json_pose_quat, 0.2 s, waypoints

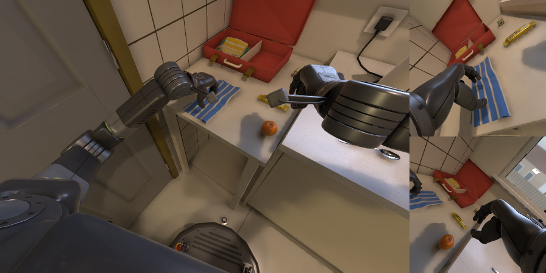R 486 -81 1022, 42 5 -91, 90 10 42, 20, tips 15 29 124, 23 64 125, 6 65 125, -10 40 66, -21 39 60. L 551 175 893, 23 -2 -97, -94 25 -23, 51, tips 15 -14 125, 24 -80 126, 6 -80 126, -10 -40 66, -22 -39 59. Base. Head 19 50. Camera 107 25 1320, 54 21 -82, 32 -95 -3
{"right": {"position": [0.486, -0.081, 1.022], "rotation": [0.143, 0.652, 0.727, 0.163], "gripper": 0.020, "thumb": [0.015, 0.029, 0.124], "index": [0.023, 0.064, 0.125], "middle": [0.006, 0.065, 0.125], "ring": [-0.010, 0.040, 0.066], "little": [-0.021, 0.039, 0.060]}, "left": {"position": [0.551, 0.175, 0.893], "rotation": [0.087, -0.607, 0.786, -0.079], "gripper": 0.051, "thumb": [0.015, -0.014, 0.125], "index": [0.024, -0.080, 0.126], "middle": [0.006, -0.080, 0.126], "ring": [-0.010, -0.040, 0.066], "little": [-0.022, -0.039, 0.059]}, "base": [0.000, 0.000, 0.000], "head": [0.327, 0.878]}

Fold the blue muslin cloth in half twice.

{"right": {"middle": [0.006, 0.064, 0.125], "little": [-0.021, 0.040, 0.060]}, "left": {"position": [0.529, 0.191, 0.889], "rotation": [0.088, -0.600, 0.789, -0.099], "gripper": 0.052, "thumb": [0.015, -0.013, 0.125], "little": [-0.021, -0.039, 0.058]}, "head": [0.327, 0.876]}
